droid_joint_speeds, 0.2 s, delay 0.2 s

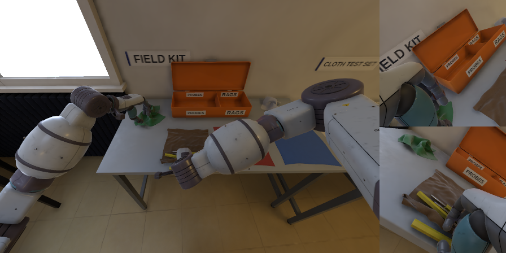R joints 107 25 -120 128 26 -85 118, 529 31 830, 6 1 -100, 100 0 6, 9, tips 24 37 133, 26 79 135, 9 55 93. L joints 48 44 -17 119 47 -70 12, 709 229 1003, 23 -11 -97, -88 41 -25, 29, tips 21 -33 153, 30 -83 155, 6 -83 155. Torso joints 481. Base. Head 0 45. Camera 196 0 1446, 71 0 -71, 0 -100 0

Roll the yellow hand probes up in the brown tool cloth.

[-0.02, -0.01, 0.00, -0.01, -0.01, 0.00, 0.00, 0.92, 0.000, 0.000, 0.000, 0.000, 0.000, 0.000, 0.000, 0.000, 0.000, 0.00, 0.00, 0.00, 0.00, 0.00, 0.00, 0.00, 0.75, 0.000, 0.000, 0.000, 0.000, 0.000, 0.000, 0.000, 0.000, 0.000, 0.000, 0.000, 0.000, 0.00, 0.00, 0.00]
